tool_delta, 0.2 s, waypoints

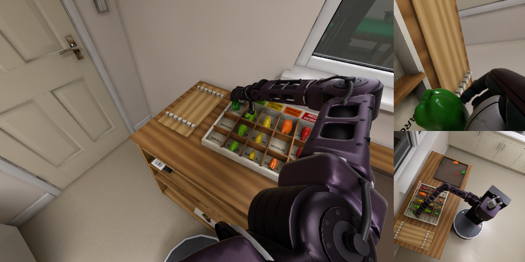R 203 472 608, 29 81 50, -86 0 51, 26, tips 13 13 104, 13 67 105, 5 38 53, -8 35 47, -18 35 42. Base. Head -34 49. Camera 582, 0 75 66, 100 0 0

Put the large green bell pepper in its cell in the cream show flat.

R496501508500500500485t501512498i501488498m500500501r500500500l500500500 B500500500
